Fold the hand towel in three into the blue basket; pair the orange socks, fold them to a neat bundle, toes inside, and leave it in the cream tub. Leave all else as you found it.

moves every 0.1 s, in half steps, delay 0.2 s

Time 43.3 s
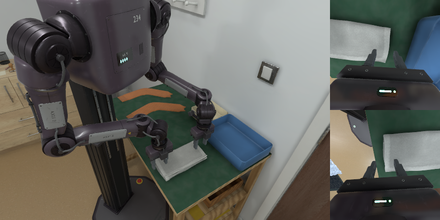C538 R494691390500600499586500552051e415615357 L544691420500600500586500551049e485613475

R498500498
R498502498 L498502500
R499514504505502493500 L500514502497502507500
R498528509509504486500 L503526503493504514500
R497536507509504484500 L503534503489504517500
R499538504509504484500 L500536502489504517500
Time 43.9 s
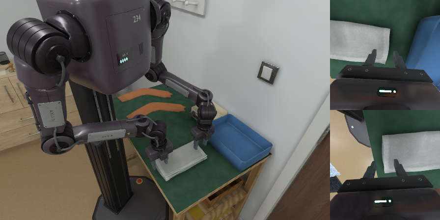C538 R494693391503600502586496551051e414615359 L544693420496600498586504551049e485613474

R498532502509502484500 L500532500493502514500
R498524500506500489490 L500524498494500509493
R498514500503500493500 L495512497
R500504502502500498482 L493504497498500502484
R503506503 L491504496
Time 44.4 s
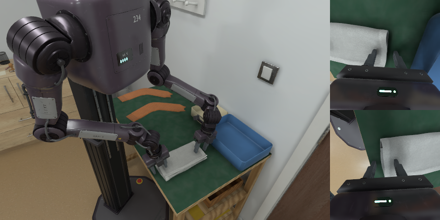C538 R494701392516598508586482548051e405612368 L545701421484598490586519548049e491615467

R509504504500500500483 L491502496500500500491
R507502505 L489502496
R502504502500500500490 L491502498502500498490
R505504503500500500500 L489502494
R502504502498500502492 L491502496502498500492
